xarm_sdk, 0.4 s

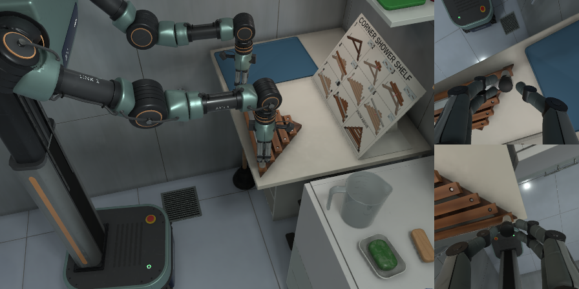R 618 -115 96, 0 0 -100, -15 -99 0, 29, tips 0 -24 145, 12 23 146, -12 23 147. L 594 208 96, 0 0 -100, 34 94 0, 31, tips 0 24 145, 12 -23 147, -12 -23 147. Base. Camera 464 -940 1098, 1 66 -75, 100 -7 -5
right.set_servo_cartesian([617.7, -114.6, 96.4, 179.8, -0.1, -8.4])
right.set_gripper_position(198)
right.move_thumb(0.0, -23.6, 145.2)
right.move_index(11.5, 22.7, 146.3)
right.move_middle(-11.5, 23.2, 146.8)
left.set_servo_cartesian([593.5, 207.5, 95.8, 179.8, -0.2, 160.3])
left.set_gripper_position(206)
left.move_thumb(0.0, 24.3, 145.4)
left.move_index(11.5, -23.4, 146.8)
left.move_middle(-11.5, -23.2, 146.9)
base.move(0.0, 0.0, 0.0)

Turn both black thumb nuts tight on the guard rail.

right.set_servo_cartesian([616.2, -114.7, 96.1, 179.8, 0.0, 42.7])
right.set_gripper_position(204)
right.move_thumb(0.0, -24.0, 145.2)
right.move_index(11.5, 23.3, 146.3)
left.set_servo_cartesian([591.3, 206.9, 95.3, 179.7, -0.3, 211.4])
left.set_gripper_position(213)
left.move_thumb(0.0, 24.4, 145.4)
left.move_index(11.5, -24.1, 146.8)
left.move_middle(-11.5, -24.1, 147.0)
